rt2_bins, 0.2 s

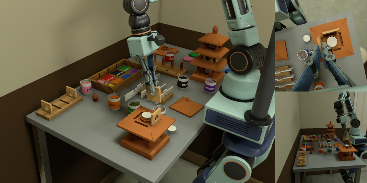R 253 282 223, -28 0 -96, -1 100 0, 6. Base. Camera -215 1094 748, 47 -72 -51, -83 -56 4

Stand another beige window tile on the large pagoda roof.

0 128 128 111 128 128 126 255 128 128 128
